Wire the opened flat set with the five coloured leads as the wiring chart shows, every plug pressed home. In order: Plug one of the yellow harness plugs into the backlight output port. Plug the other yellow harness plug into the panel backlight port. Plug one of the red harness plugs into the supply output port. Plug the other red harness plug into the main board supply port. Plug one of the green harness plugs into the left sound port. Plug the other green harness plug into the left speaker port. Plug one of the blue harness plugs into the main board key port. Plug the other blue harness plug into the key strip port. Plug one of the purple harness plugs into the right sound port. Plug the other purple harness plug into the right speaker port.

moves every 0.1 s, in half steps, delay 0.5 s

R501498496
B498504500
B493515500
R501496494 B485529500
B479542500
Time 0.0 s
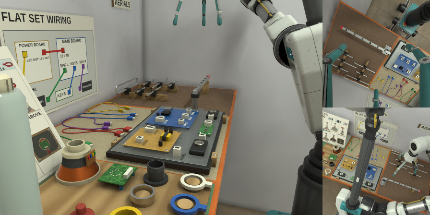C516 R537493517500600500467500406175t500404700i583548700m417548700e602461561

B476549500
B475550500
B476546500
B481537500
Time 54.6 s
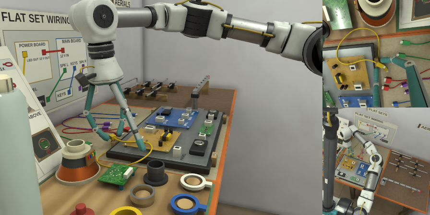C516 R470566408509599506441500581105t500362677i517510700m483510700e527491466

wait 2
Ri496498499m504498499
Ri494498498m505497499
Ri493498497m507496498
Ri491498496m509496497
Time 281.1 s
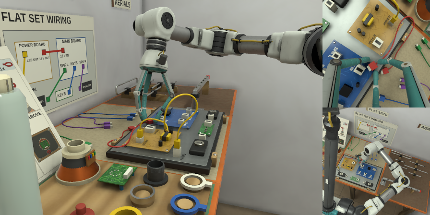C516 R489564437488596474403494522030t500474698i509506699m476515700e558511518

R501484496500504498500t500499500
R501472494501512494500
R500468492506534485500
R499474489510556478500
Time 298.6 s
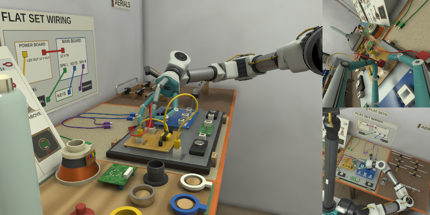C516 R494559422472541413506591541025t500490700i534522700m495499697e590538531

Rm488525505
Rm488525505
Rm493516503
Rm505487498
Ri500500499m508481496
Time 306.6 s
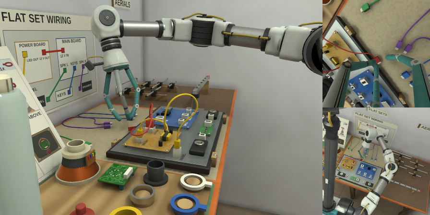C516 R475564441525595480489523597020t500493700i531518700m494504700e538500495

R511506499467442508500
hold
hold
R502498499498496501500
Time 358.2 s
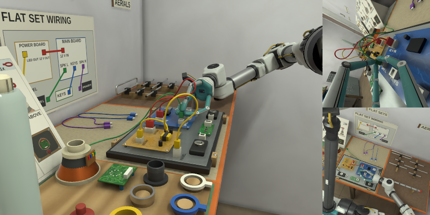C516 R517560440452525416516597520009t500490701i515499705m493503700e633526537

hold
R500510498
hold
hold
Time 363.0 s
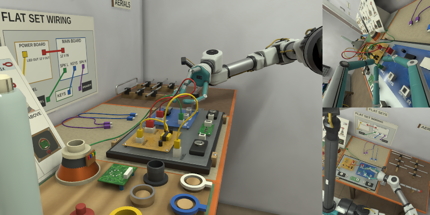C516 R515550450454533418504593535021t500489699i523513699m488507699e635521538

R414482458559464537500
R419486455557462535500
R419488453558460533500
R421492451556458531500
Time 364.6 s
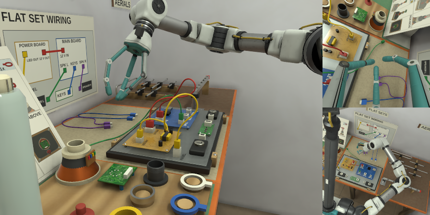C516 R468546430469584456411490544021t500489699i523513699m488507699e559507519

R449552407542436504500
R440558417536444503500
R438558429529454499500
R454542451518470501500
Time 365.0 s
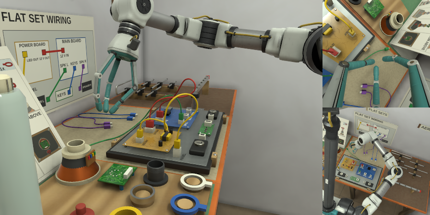C516 R463552418476592470403477508021t500489699i523513699m488507699e544502503

R473524475
hold
hold
hold
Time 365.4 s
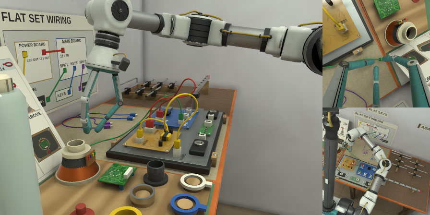C516 R455561405482597483407478471021t500489699i523513699m488507699e531500483

hold
Rt500505500i489494500m489507500
Ri490494501
Ri490494501
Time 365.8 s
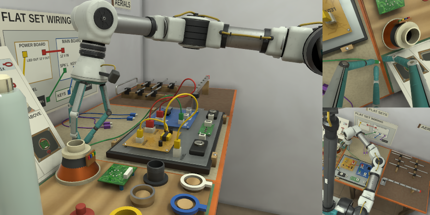C516 R450565401484598488410480461021t500489699i523513699m488507699e527501471

Ri491495500
Ri493496499m499500500
hold
hold
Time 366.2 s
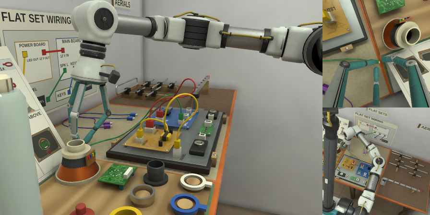C516 R450566401483598488410480461019t500492699i517510700m482510700e527501471

hold
hold
R512512493500490500500
R521524489500480500500
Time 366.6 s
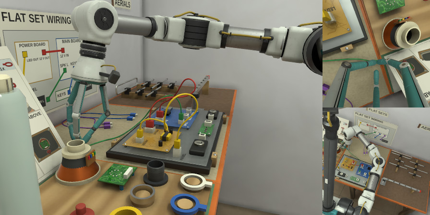C516 R450566401483598488410480461014t500494699i506504700m477513700e527501471

R523524489
R514516493500488500500
hold
R503500497
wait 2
R500494500495504495500
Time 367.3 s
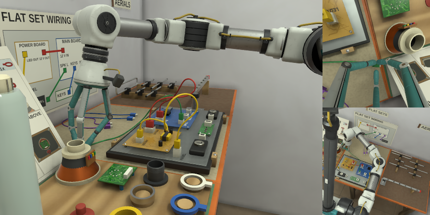C516 R453568400484598486413480454014t500494699i506504700m477513700e527503473

R499492504488508489500
R497490505482512483500
R496492507480514481500
R496492507479516478500
R496492507481516479500
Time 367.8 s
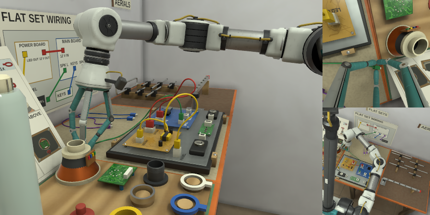C516 R453569399485598486414480453014t500494699i506504700m477513700e527503473

R496490507481516479500
R497492505481516479500
R497492505481514479500
R496492507483514479500
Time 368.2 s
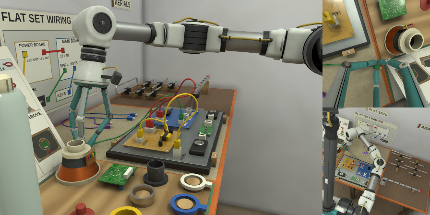C516 R453568400491597479411483459014t500494699i506504700m477513700e527506473

R496492509483514477500
R496494507483514477500
R497494503
R500496502
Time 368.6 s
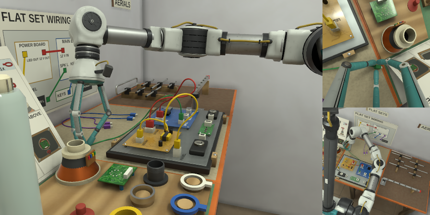C516 R453567401500595469406490468014t500494699i506504700m477513700e527509473

hold
hold
hold
hold
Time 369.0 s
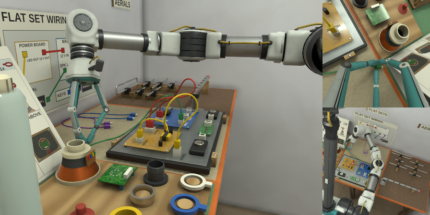C516 R453566401509591459403499476014t500494699i506504700m477513700e526512470

hold
hold
R502498499
hold
hold
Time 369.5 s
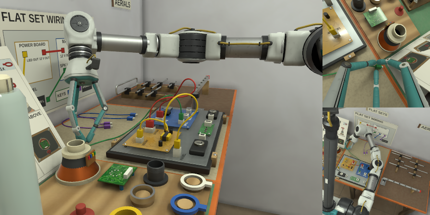C516 R452565402511589457402502478014t500494699i506504700m477513700e526513469

R500502500e498518485
R497506503e495532478
R497506503498500500500e495536478
R498504501e496522483
Re497510487
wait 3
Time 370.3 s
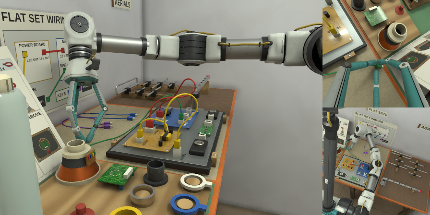C516 R452566402511589456402501478014t500494699i506504700m477513700e526514469

R500506498502506500500
R499512498502510500500
R499512498502510500500
hold
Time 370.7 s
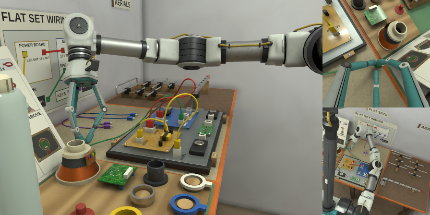C516 R452566402511589456402502478014t500494699i506504700m477513700e526517467

hold
hold
hold
R503504495
R504508493
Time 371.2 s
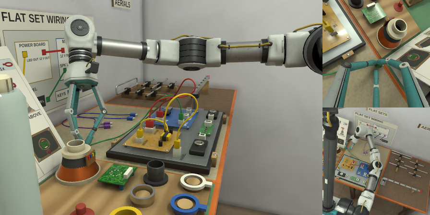C516 R451568402510589456402502482014t500494699i506504700m477513700e526518468

R504512493
R502510492
hold
R501502494
hold
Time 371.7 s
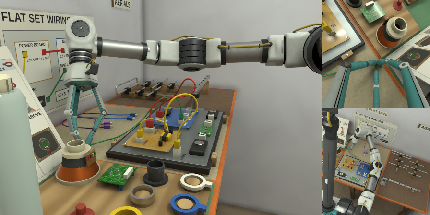C516 R451569402509589456401502483014t500494699i506504700m477513700e526518469

hold
hold
R503500497
R505500495m499501500
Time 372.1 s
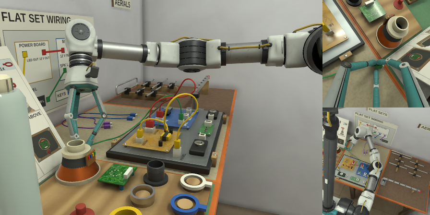C516 R451570401509589456401502483014t500494699i506504700m477513700e526519468

hold
hold
hold
Rm499500501
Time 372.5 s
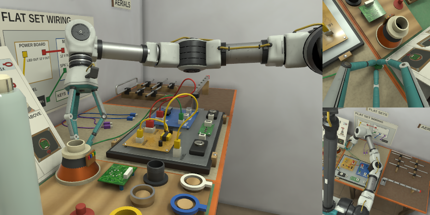C516 R451571401509589456401502483014t500494699i506504700m477513699e526519468

Rm499499501
Rm499499502
Rm509493501
R503502497m508494502
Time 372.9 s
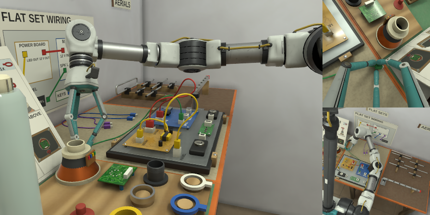C516 R451571401509589456401501483014t500494699i506504700m477514699e526520468

Rm508494502
Ri498500499m511493499
Ri497500499m513493498
Ri495500499
Ri492501498m510494498
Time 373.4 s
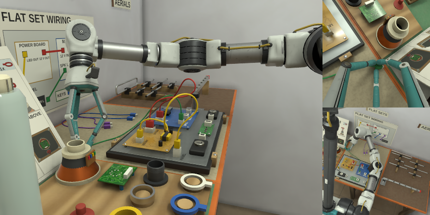C516 R452571401509590456401501483010t500494699i507504700m481510701e526520468

Rt500502500i490502498
Rt500503499i488503497
Ri486503496
hold
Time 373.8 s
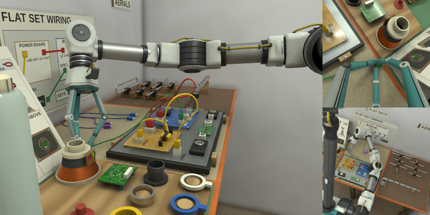C516 R452571401509589456401502483008t500493700i508502700m486507702e526520468

hold
R500482498502500500500
R504460501500502500500
R514424510497514495500
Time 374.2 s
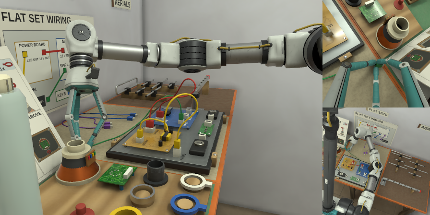C516 R452571401509589456401501483007t500494700i507503700m486507703e526520468

R530394522493526488500t500499500i500497499
R551378542488542481500i500494499
R570374557486550474500i500494498
R584380567483556469500t500502500i496497498
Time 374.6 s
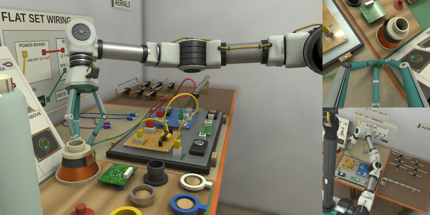C516 R452570401509590456401502483007t500494699i506505700m484507704e526520468

R592388568482558465500t500504500i492501499m510494498
R599404564481558462500t500507499i489505499m510494498
R604418561479556460500
R610432554480554458500
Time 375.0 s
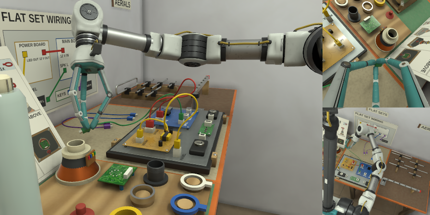C516 R456555405508587452400507498008t500492700i509500700m487506703e528515475

R615444552480552456500t500499498i497500498
R618454546481552454500t500497498i495499497
R621460543479550451500t500497498i494499496
R625470537479550451500t500499499i491501496
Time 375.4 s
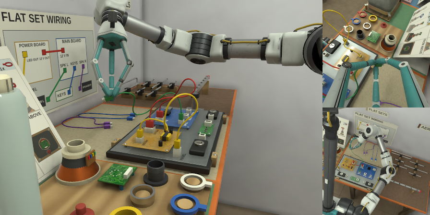C516 R470537415505581441407526527007t500494700i508503700m486507705e536515493

R628482532478548449500t500502501i489503497e615536585
R631500521478546449500t500505502i487504498
R632520508478544447500
R631542496476542447500
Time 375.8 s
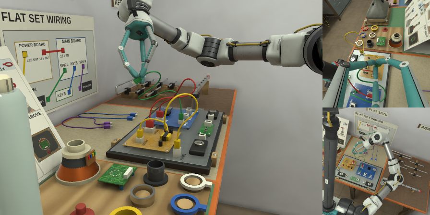C516 R488528422504573432427549548008t500492698i508502699m486505705e549519509

R628562483477540445500
R621582471477538443500
R608598457477536443500e639544531
R560610441477534445500
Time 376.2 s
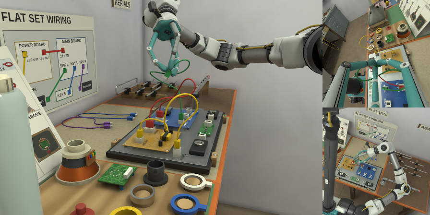C516 R507525427502563423457571556007t500494700i506505699m485505705e567525523

R512616429478530447500
R471602429483522461500
R456582437490512475500
R465548458
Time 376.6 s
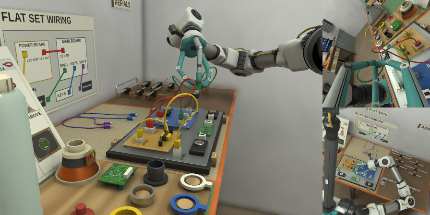C516 R527535424501553415493585552007t500494700i505506699m484505705e589533532

R481524477
R492508490
hold
hold
